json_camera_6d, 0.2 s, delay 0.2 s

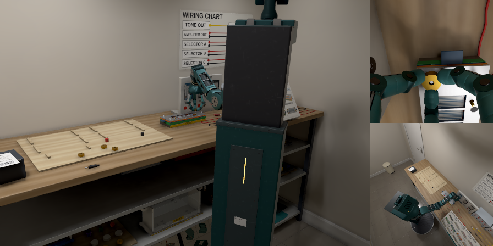R 62 -86 1798, -1 96 29, 8 29 -95, 18, tips 0 -18 150, 15 9 150, -14 8 150. Base. Camera 503, 2 -96 -29
{"arm": {"position": [0.062, -0.086, 1.798], "rotation": [0.997, -0.013, 0.082, 0.082, 0.288, -0.954], "gripper": 0.018, "thumb": [0.000, -0.018, 0.150], "index": [0.015, 0.009, 0.150], "middle": [-0.014, 0.008, 0.150]}, "base": [0.000, 0.000, 0.000]}

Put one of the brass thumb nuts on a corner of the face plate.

{"arm": {"position": [0.063, -0.084, 1.799], "rotation": [0.861, 0.166, -0.480, -0.508, 0.243, -0.826], "gripper": 0.013, "thumb": [0.000, 0.005, 0.136], "index": [-0.016, -0.009, 0.127], "middle": [0.017, -0.009, 0.126]}, "base": [0.000, 0.000, 0.000]}
